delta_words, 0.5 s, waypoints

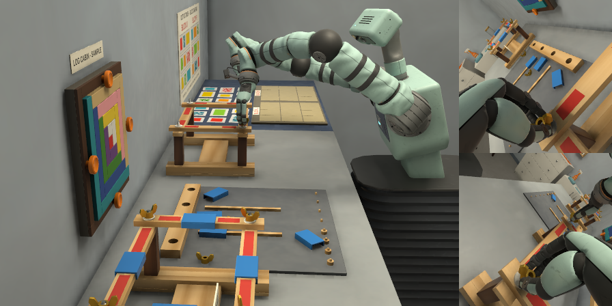R 54 444 1862, 0 100 0, 14 0 -99, 9, tips 13 28 104, 18 49 105, 3 49 105. L 38 445 1560, 0 100 1, 15 -1 99, 9, tips 13 -27 105, 18 -48 105, 4 -49 105. Base. Camera 625, 0 33 94, 100 0 0

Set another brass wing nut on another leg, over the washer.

R down 4 near 1 close 9t500502499i500498499m500499499 L down 1 tipaway 0 close 9t500497499i500502499m500501499 B500500500
